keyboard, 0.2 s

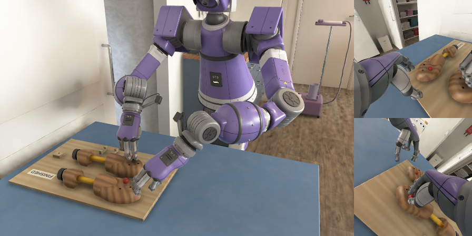R -148 495 808, -2 100 3, -15 3 -99, 7, tips 15 36 124, 24 57 125, 7 58 125, -10 42 58. L -84 493 659, -35 90 28, 68 4 73, 70, tips 15 -4 124, 24 -89 125, 6 -89 126, -10 -40 66. Base. Camera 559, 0 41 91, 100 1 0

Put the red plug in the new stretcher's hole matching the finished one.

R> d1 f3 x7 ring 0 1 -1
